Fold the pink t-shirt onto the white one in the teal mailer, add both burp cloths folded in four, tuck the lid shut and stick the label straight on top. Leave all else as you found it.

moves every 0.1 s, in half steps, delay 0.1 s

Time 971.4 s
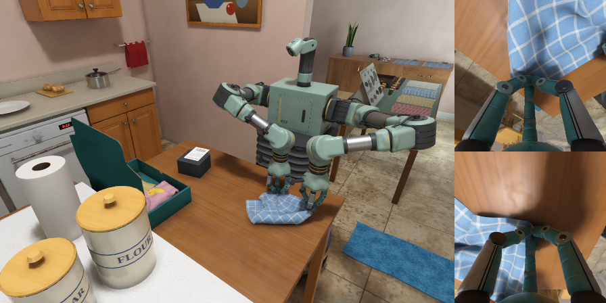C530 R548673471500600500593500537006t500491647i510506646m489506647e497583509 L572662435499600500438500579000t500509645i505502646m493494646e641588432

Rt500500499i496497500m501500500
Rt500499500i496497500
Rm500500499
Rt500513494i487491491m515491491
Rt500524486i475485479m528484479
Rt500531478i467480467m535480468
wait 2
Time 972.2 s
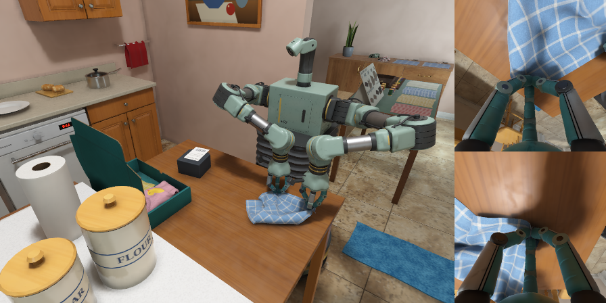C530 R548673471500600500593500537002t500492646i506506646m491506646e497583509 L572662434499600500438500579000t500509645i505502646m493494646e641588432

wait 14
R500492504 L502494504
R500478504500498500500 L503488505
R500456504500494500500 L504478509
R500436504500492500500 L506468513500502500500
R500424504500490500500 L508460516
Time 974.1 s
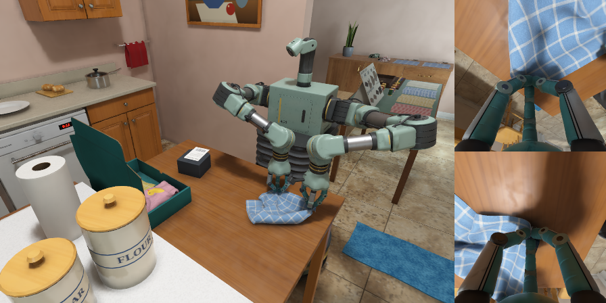C530 R548670472500600500593500538002t500492646i506506646m491506646e497581510 L573661435499600500438500579000t500509645i505502646m493494646e642587433

R500420504500490500500 L509454518500504500500
R501420506500490500500 L510448520
R501420506500490500500 L513444521
R501420511500488500500 L513438522
R501422511500488500500 L516432523499502498500
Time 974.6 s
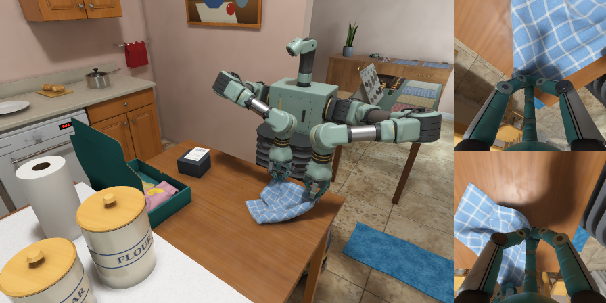C530 R548655472500600500590501544002t500492646i506506646m491506646e497571514 L575652438499600500440499580000t500509645i505502646m493494646e645583434

R502422513500488500500 L517430525
R502422513502488499500 L518428527
R503422514500488500500 L518428527
R504422513500488500500 L518428527502502499500
R504422513500488500500 L517428525
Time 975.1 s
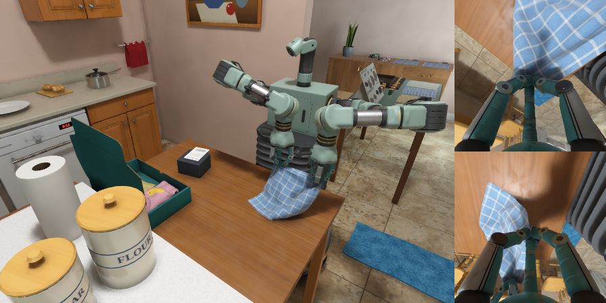C530 R549639474500600500586500551002t500492646i506506646m492506646e498562519 L578638442500600500440500580000t500509645i505502646m493494646e648576437

R504422513500490500500 L518426527
R504422513500490500500 L518426527500502500500
R504422513500490500500 L520428526
R504424513500490500500 L520428526
R505426515500492500500 L520430526
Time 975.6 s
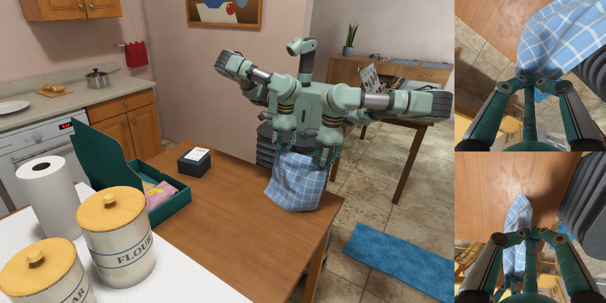C530 R550624476500600500582500558001t500492646i506506646m492506646e500553524 L582624447500600500441500581000t500509645i505502646m493494646e652569441

R504438513500492500500 L516438523
R504452512 L513452521
R504470507 L507470514
R502484504500498500500 L504484507499502498500
L500492504
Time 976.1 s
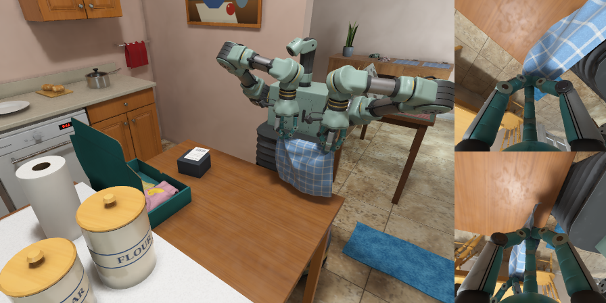C530 R551612478500600500579500562001t500492646i506506646m491505646e502548528 L585612451499600500442499581000t500509645i505502646m493494646e654564445

hold
L499496503500500500500
hold
hold
hold
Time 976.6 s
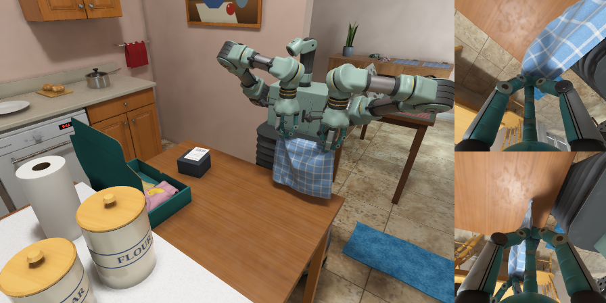C530 R551611478500600500578500562001t500492646i506506646m491505646e502547528 L585612451500600500442500582000t500509645i505502646m493494646e654564445

hold
L500498504
hold
hold
hold
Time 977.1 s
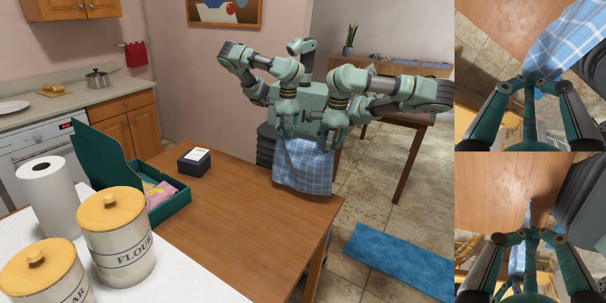C530 R551612478500600500578500562001t500492646i506506646m491505646e502547528 L585612451500600500442500582000t500509645i505502646m493494646e654564445

hold
hold
hold
hold
hold
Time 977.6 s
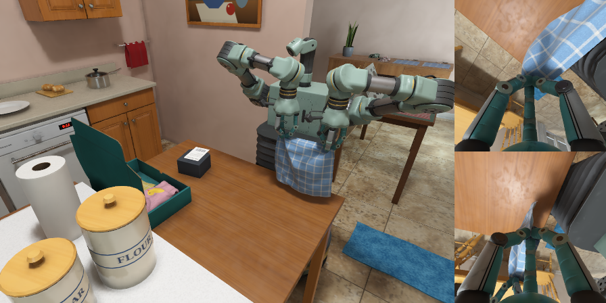C530 R551612478500600500578500562001t500492646i506506646m491505646e502547528 L585612451500600500442500582000t500509645i505502646m493494646e654564445

hold
hold
hold
hold
hold
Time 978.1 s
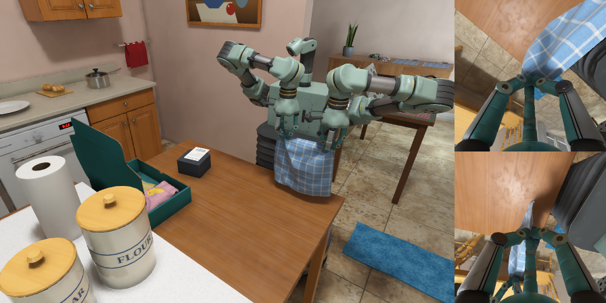C530 R551612478500600500578500562001t500492646i506506646m491505646e502547528 L585612451500600500442500582000t500509645i505502646m493494646e654564445

hold
hold
hold
hold
hold
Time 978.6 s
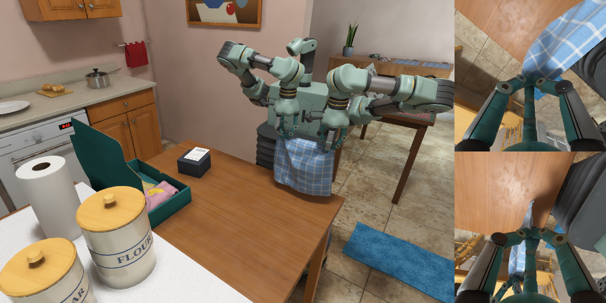C530 R551612478500600500578500562001t500492646i506506646m491505646e502547528 L585612451500600500442500582000t500509645i505502646m493494646e654564445

hold
hold
hold
hold
hold
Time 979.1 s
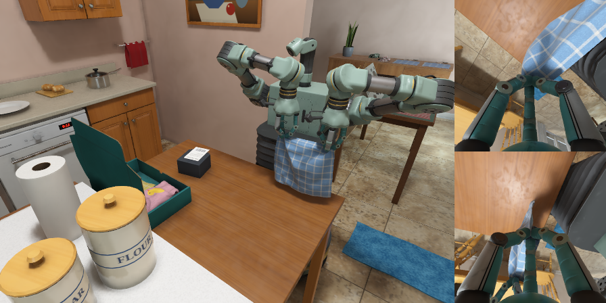C530 R551612478500600500578500562001t500492646i506506646m491505646e502547528 L585612451500600500442500582000t500509645i505502646m493494646e654564445

hold
hold
R497498504 L499498503
R496508500 L496508497
R490518494 L492518493
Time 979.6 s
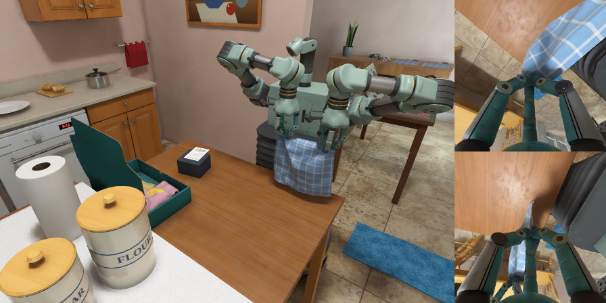C530 R551612478500600500578500562001t500492646i506506646m491505646e502547528 L585612451500600500442500582000t500509645i505502646m493494646e654564445

R485534483 L485534483
R479546475 L479546475
R473552469 L473552469
R469552464 L470552463
R467548461 L467548461
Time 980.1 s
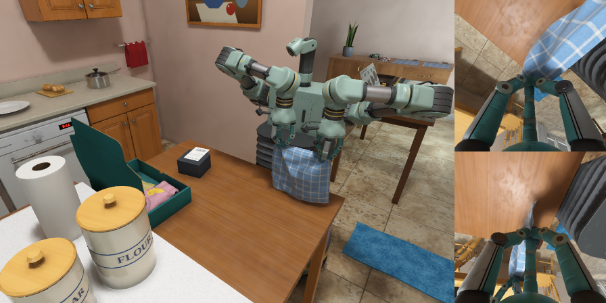C530 R547620473500600500578500562001t500492646i506506646m491505646e500552525 L582620446500600500442500581000t500509645i505502646m493494646e652567442

R466544459 L466544459
R465542457 L465542457
R462542456 L464540455
R462542456 L464540455
R462542456 L464540455
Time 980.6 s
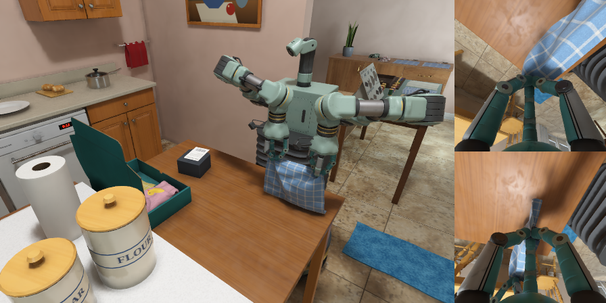C530 R540629464500600500578500562001t500492646i506506646m491505646e499559520 L575630437500600501442500581000t500509645i505502646m493494646e645572438

R464540455 L462540456
R464540455 L464542455
R464540455 L464542455
R462542456 L464542455
R462542456 L464540455
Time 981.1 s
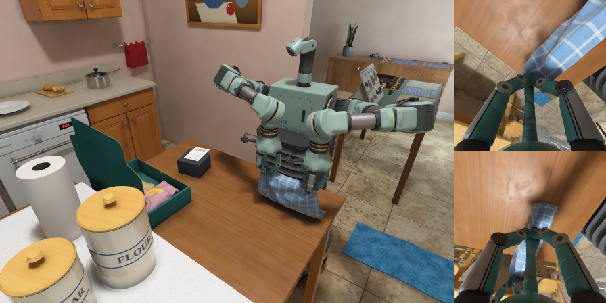C530 R532638454500600500578500562001t500492646i506506646m491505646e499567516 L567639427500600501442500582000t500509645i505502646m493494646e638576435

R465542457 L463540458
R465542457 L464540455
R465540457 L465540457
R469534464 L470534463
R475526472 L477524471
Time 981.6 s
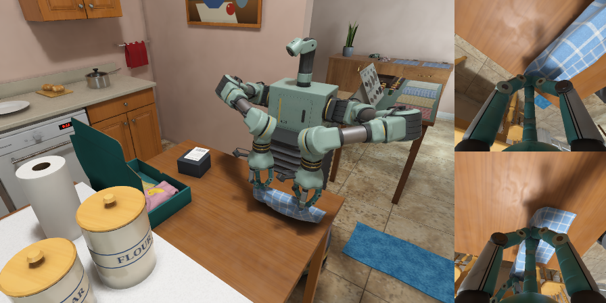C530 R525647444500600500578500562001t500492646i506506646m491505646e500575510 L560648418500600501442500581000t500509645i505502646m493494646e629581433

R486514485 L486514485
hold
hold
hold
hold
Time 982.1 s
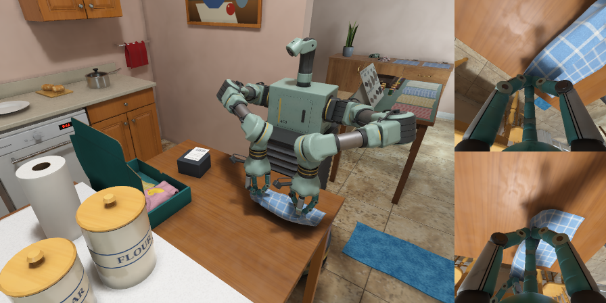C530 R523650441500600500578500562001t500492646i506506646m491505646e502579508 L557650415500600500442500582000t500509645i505502646m493494646e625583432

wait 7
R501504506 L503504505
R505512511 L507512510
R513522518 L513522516
R519528524 L518528522
R523530529 L523530529
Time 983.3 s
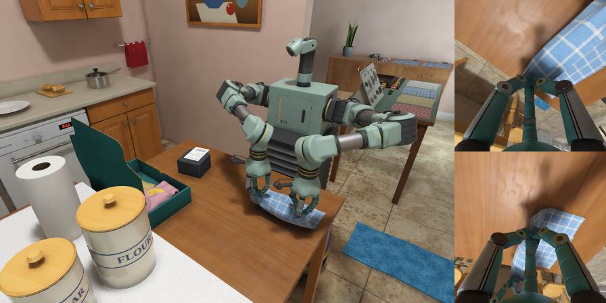C530 R523652442500600500578500562001t500492646i506506646m491505646e501580508 L558653416500600500442500581000t500509645i505502646m493494646e626585432

R526528534 L526528534
R528526538 L528524538
R527522540 L529520539
R528520542 L529518539e522506500
R528518542 L528518542
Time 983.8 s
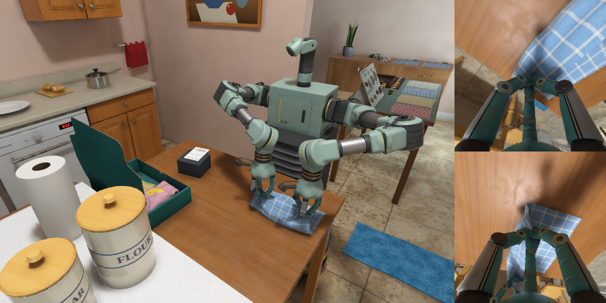C530 R529658448500600500578500562001t500492646i506506646m491505646e498581510 L563659422500600500442500582000t500509645i505502646m493494646e632588431

R528518542 L527518540
R527520540 L527520540
R527520540 L529520539
R526522538 L528520538
R523518533 L523518533
